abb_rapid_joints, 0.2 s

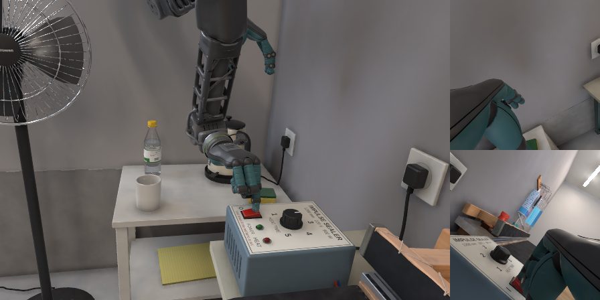R joints 42 17 -132 61 -147 101 -6, 321 -358 769, 15 -57 -81, 20 -78 59, 0, tips 21 44 80, 17 48 125, 6 43 75, -10 40 66. L joints 25 20 -73 111 -4 -85 80, 386 -37 984, -1 -11 -99, -100 -4 1, 96, tips 15 12 123, 21 -106 124, 4 -106 125, -13 -107 122. Torso joints 560. Base. Camera 134 -873 1075, 22 91 -34, 98 -21 6
T_ROB_R: MoveAbsJ [41.7,16.8,-132.1,61.2,-147.4,101.2,-6.4], vmax, fine, tool0;
T_ROB_R: g_MoveTo 0.0;
T_ROB_R: Set_thumb [21.4,44.4,80.2];
T_ROB_R: Set_index [17.3,48.5,124.7];
T_ROB_R: Set_middle [5.8,43.3,74.7];
T_ROB_R: Set_ring [-10.2,40.3,66.2];
T_ROB_L: MoveAbsJ [25.4,20.3,-72.8,111.1,-3.9,-84.8,79.8], vmax, fine, tool0;
T_ROB_L: g_MoveTo 96.0;
T_ROB_L: Set_thumb [15.0,12.0,123.1];
T_ROB_L: Set_index [21.1,-105.6,124.2];
T_ROB_L: Set_middle [4.0,-106.2,125.3];
T_ROB_L: Set_ring [-12.6,-106.9,121.5];
Set_torso [559.9];
Set_base [0.0,0.0,0.0];

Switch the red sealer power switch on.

T_ROB_R: MoveAbsJ [40.7,16.1,-132.2,59.2,-147.4,100.1,-6.7], vmax, fine, tool0;
T_ROB_R: Set_thumb [21.7,44.6,80.7];
T_ROB_R: Set_index [17.8,47.9,124.8];
T_ROB_R: Set_middle [5.8,42.8,75.1];
T_ROB_R: Set_ring [-10.3,40.2,66.0];
T_ROB_L: MoveAbsJ [25.3,20.3,-72.8,111.2,-3.9,-84.9,79.8], vmax, fine, tool0;
Set_base [-0.2,0.0,0.0];
